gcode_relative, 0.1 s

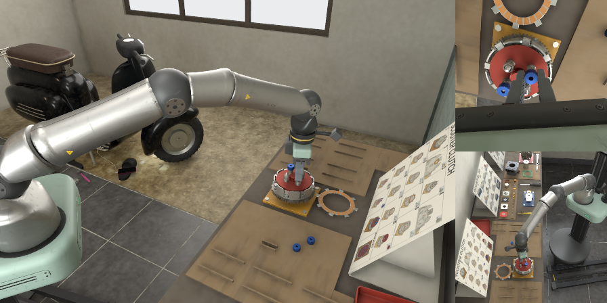R 746 -11 886, 0 0 -100, -50 -87 0, 18. Base. Camera 289 -691 1506, 28 78 -56, 94 -35 -3

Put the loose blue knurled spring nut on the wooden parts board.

G91 G1 X0.1 Y0.0 Z2.5 A0.0 B0.0 C3.7 S0.0
